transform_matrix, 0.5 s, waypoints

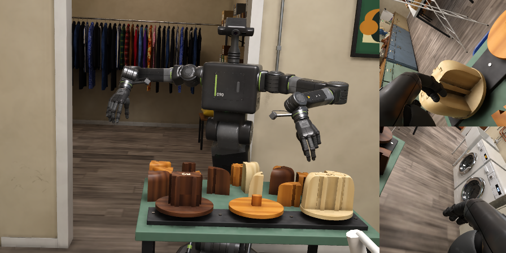R 424 -419 262, 0 0 -100, 100 1 0, 96, tips 15 -12 123, 21 106 124, 4 106 125, -13 107 122, -28 104 102. L 509 423 216, -5 29 -95, -96 -27 -4, 65, tips 15 -7 124, 24 -87 125, 6 -87 125, -10 -40 66, -22 -39 60. Base. Camera 2156 433 623, -94 -28 -20, -30 95 5
right matrix: -0.007 1.000 0.001 0.424 1.000 0.007 -0.003 -0.419 -0.003 0.001 -1.000 0.262; gripper: 0.096; thumb: 0.015 -0.012 0.123; index: 0.021 0.106 0.124; middle: 0.004 0.106 0.125; ring: -0.013 0.107 0.122; little: -0.028 0.104 0.102
left matrix: 0.272 -0.961 -0.048 0.509 -0.916 -0.274 0.294 0.423 -0.295 -0.036 -0.955 0.216; gripper: 0.065; thumb: 0.015 -0.007 0.124; index: 0.024 -0.087 0.125; middle: 0.006 -0.087 0.125; ring: -0.010 -0.040 0.066; little: -0.022 -0.039 0.060
base: 0.000 0.000 0.000

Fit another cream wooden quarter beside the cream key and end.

right matrix: -0.007 1.000 0.000 0.424 1.000 0.007 -0.002 -0.419 -0.002 0.000 -1.000 0.262
left matrix: 0.539 -0.841 -0.056 0.436 -0.811 -0.536 0.234 0.229 -0.227 -0.081 -0.971 0.178; gripper: 0.066; middle: 0.006 -0.088 0.125; little: -0.021 -0.039 0.060
